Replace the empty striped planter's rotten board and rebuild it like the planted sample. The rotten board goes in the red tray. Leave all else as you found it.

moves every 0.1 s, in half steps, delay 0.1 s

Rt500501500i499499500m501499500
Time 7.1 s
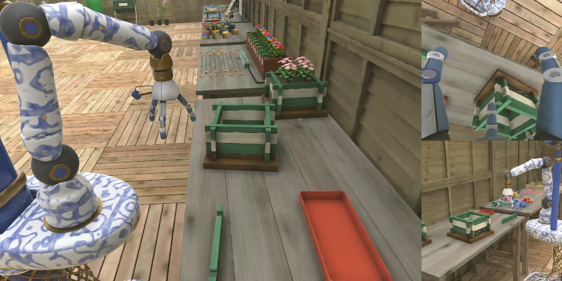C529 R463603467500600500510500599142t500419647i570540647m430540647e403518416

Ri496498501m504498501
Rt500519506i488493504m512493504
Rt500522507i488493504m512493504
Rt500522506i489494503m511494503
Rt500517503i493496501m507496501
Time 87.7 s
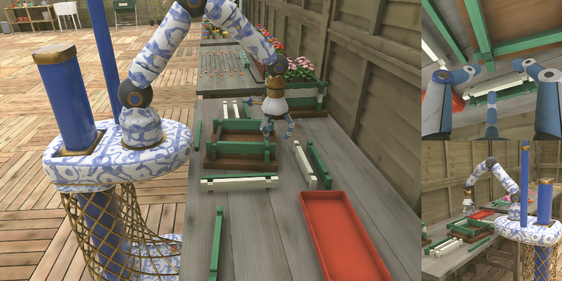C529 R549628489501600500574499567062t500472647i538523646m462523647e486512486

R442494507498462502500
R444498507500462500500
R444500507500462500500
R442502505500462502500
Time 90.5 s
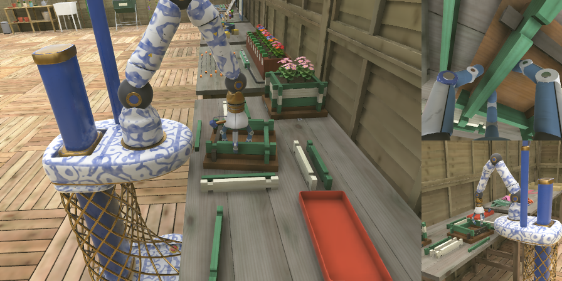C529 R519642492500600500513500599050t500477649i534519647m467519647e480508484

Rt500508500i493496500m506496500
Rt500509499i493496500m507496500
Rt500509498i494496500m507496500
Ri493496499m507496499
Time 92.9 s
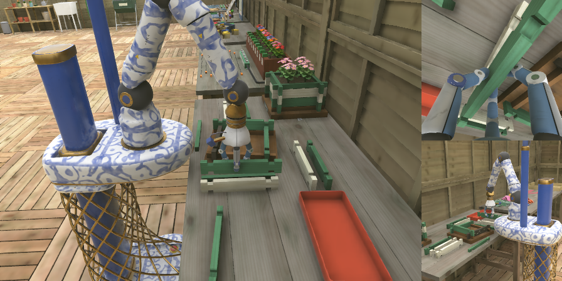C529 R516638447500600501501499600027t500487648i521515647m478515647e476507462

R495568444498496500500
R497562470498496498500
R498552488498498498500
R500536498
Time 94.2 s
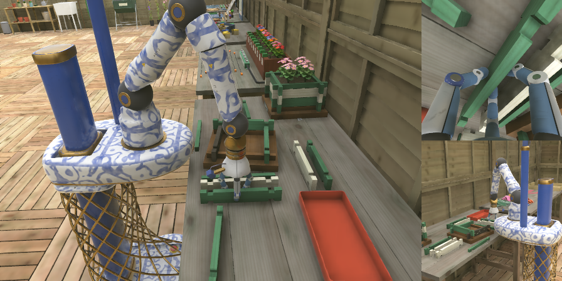C529 R516655438500600500499500600035t500483647i525517647m475517646e487518452

Rt500494499i507503500m493503500
Rt500492501i508503501m492503501
Rt500491501i508503500m492503500
Rt500494501i507503500m493503500
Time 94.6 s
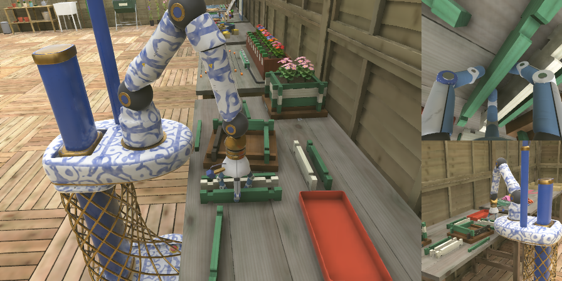C529 R515655438500600500499500600051t500476646i532520647m467520647e487518452

Ri506502499m495502500
hold
hold
Ri501500500
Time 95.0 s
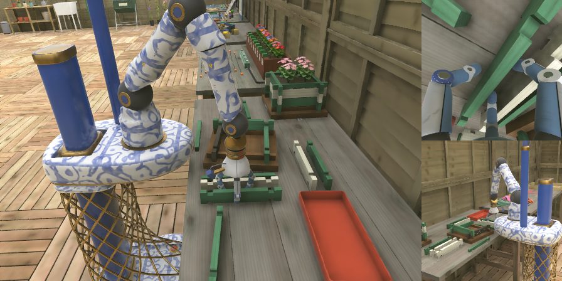C529 R515655438500600500499500600062t500471647i539522646m462522647e487518452

R500498500
R500482500
R500466502
R500458510
R502458522
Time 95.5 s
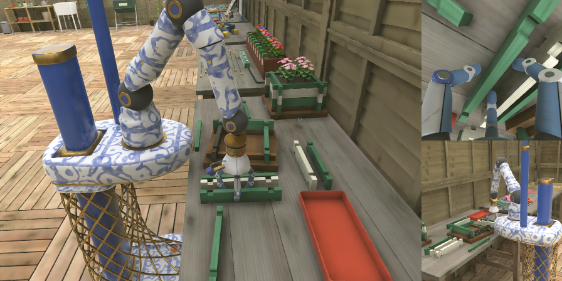C529 R515650439500600500499500600063t500471647i539522646m462522647e483514455

R505460546500502500500
R509462568500504500500
R510464590500504502500
R512466602500504502500
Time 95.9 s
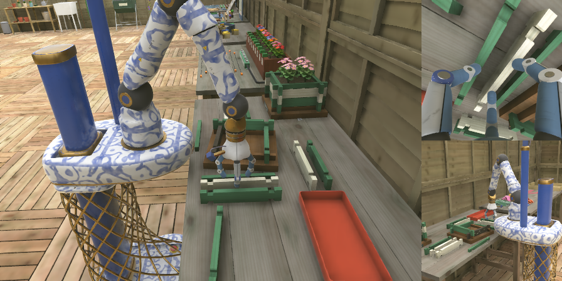C529 R517642450500600499501501600063t500471647i539522646m462522647e478508465

R512470608502504500500
R512474610502504500500
R512478610502506500500
R512480610
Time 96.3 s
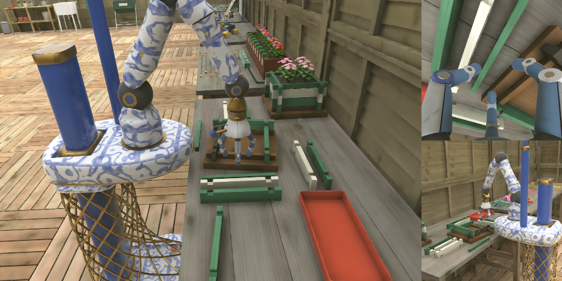C529 R519635475500600499504501600063t500471647i539522646m462522647e474505476

R512482610502504500500
R512484610502504500500
R512484612500506500500
R510486610500506500500
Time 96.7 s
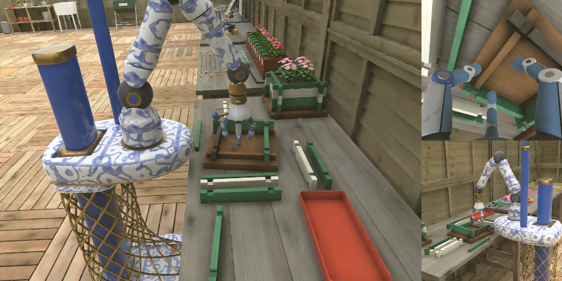C529 R521632495500600499507501600063t500471647i539522646m462522647e474505486

R512488610502504500500e505510548
R512490610502504500500
R512492612502504500500
R510496610502504500500
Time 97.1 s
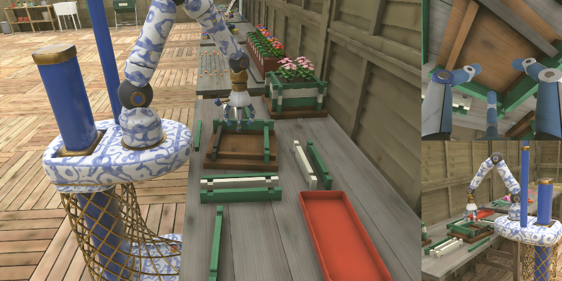C529 R524630519500600499511501599063t500471647i539522646m462522647e475508496

R510500598502504500500
R510504584502504500500
R507510560
R505512540502502498500
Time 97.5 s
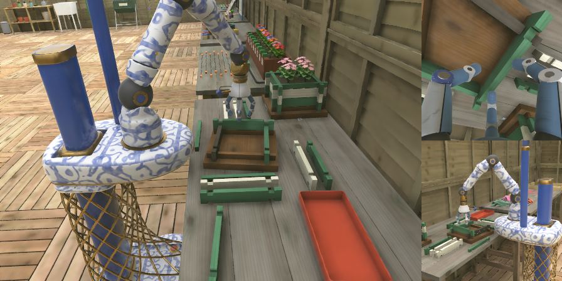C529 R526630538499600500514500599063t500471647i539522646m462522647e478512505

R502508520
hold
R500500500
hold
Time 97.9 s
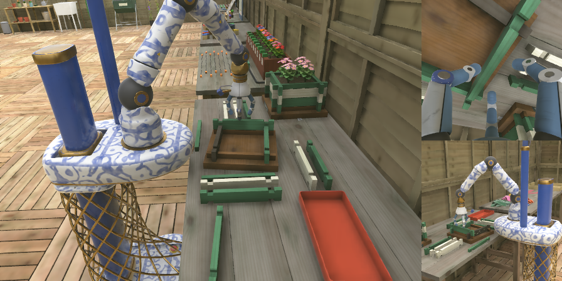C529 R526632542500600500514500599063t500471647i539522646m462522647e479513506

R500502498
R498512498
R498524496500498502500
R498534496
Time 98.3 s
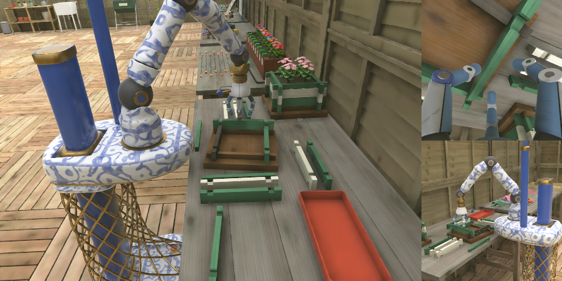C529 R526633542500600500514500599063t500471647i539522646m462522647e480514507

R500538496
R498534496
R498526494
R498514494
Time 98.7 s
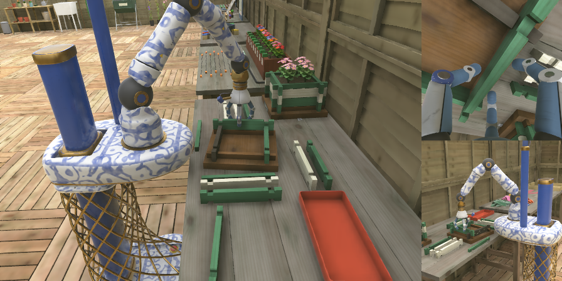C529 R525641541499600500513500599063t500471647i539522646m462522647e483517508

hold
hold
hold
Rt500505502i494497501m506496501
hold
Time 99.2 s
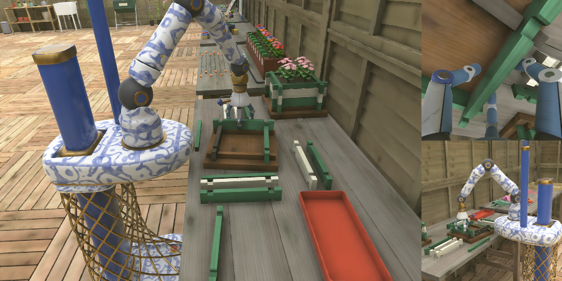C529 R525642540499600500513500599061t500472647i539522647m462522647e484517509

Rt500505502i494497501m506496501
Rt500507500i494496500m507496500
Rt500508500i493496500m507496500
Rt500509498i493496499m507496499
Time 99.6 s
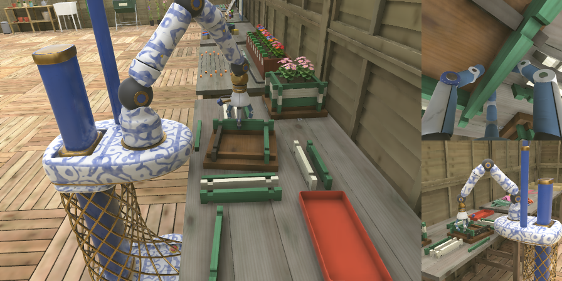C529 R525642541499600500513500599041t500482649i530517647m471517648e484517509

Rt500510498i493496500m508495499
Ri493496499m508494498
Rt500506498i494495499m508493497
Rt500509497i494493498m507491497
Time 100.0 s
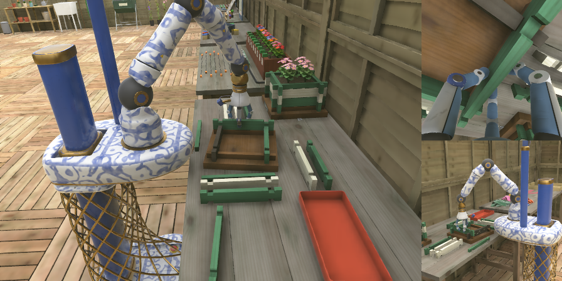C529 R525642541499600500513500599030t500487648i524516647m477516647e484517509

Rt500512496i494491498m506490497
Rt500513494i494490497m504489497
R500496500t500515492i495488496
R500484500
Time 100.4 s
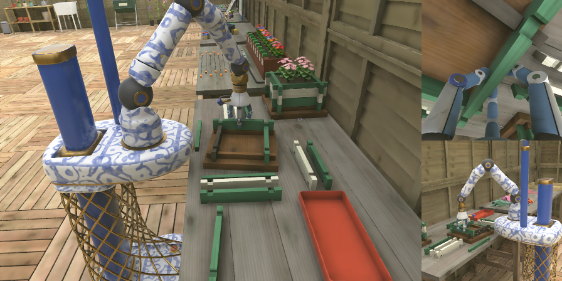C529 R525641541499600500513500599028t500487648i523515647m478515646e484517508

R500470500
R500458500t500504498m499498500
R500450502500502500500t500507497m498496501
R496438510500508500500t500510495m496495500
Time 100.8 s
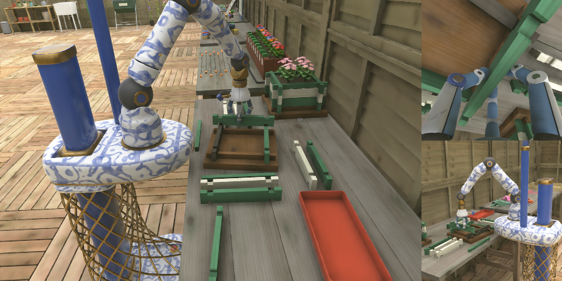C529 R525634541499600500514500599028t500485649i522512646m478515647e480514506

R490428520500514500500t500515492m496493500
R483430536500524500500t500517491
R477440548498534500500m499492498
R475458554498538500500
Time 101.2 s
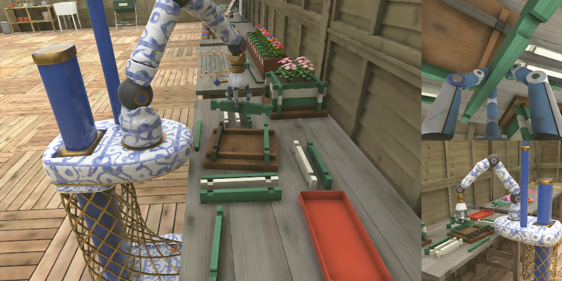C529 R522620547500600500530500595029t500486648i521513646m476515647e472509506

R475472556500538500500
R473484557500538500500
R473494557500538500500
R473500559502540500500
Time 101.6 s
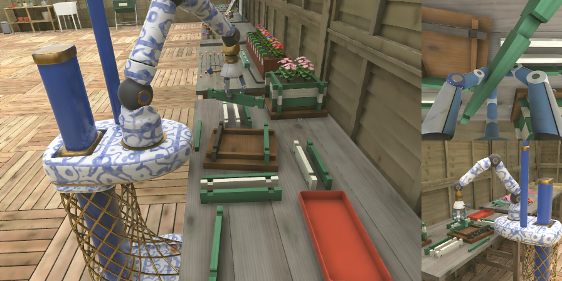C529 R516616561500600500558501581029t500487648i521513646m476515646e469510511

R473506557502540500500
R473508557500538500500
R473514555500538500500e487516542
R473518555502538500500
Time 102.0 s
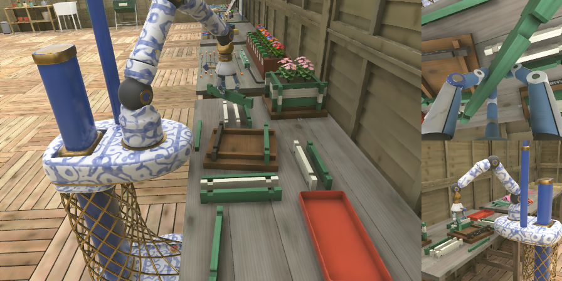C529 R510618573499600500579501562029t500487648i521513646m476515646e467513519

R473524557502540500500
R473528557500540500500
R473534557500538498500
R473540557500538498500
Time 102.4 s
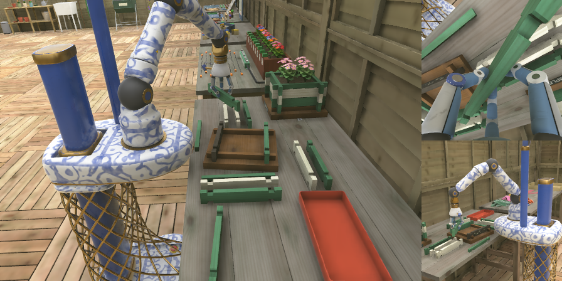C529 R505624583500600500592500540029t500487648i521513646m476515646e464518528

R473548555502538500500
R473560555502538500500
R475570552502538500500
R479580544500532500500
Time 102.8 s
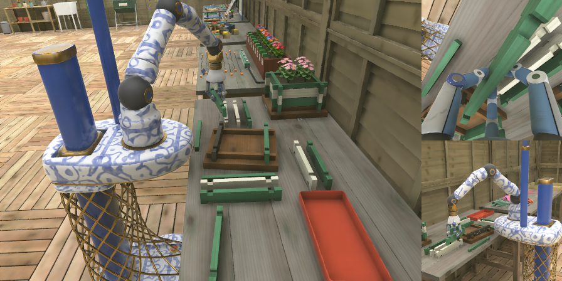C529 R500636595500600500599500513029t500487648i521513646m476515646e463528539

R485582534502524500500
R490572520502514498500
R496556508
R498540500
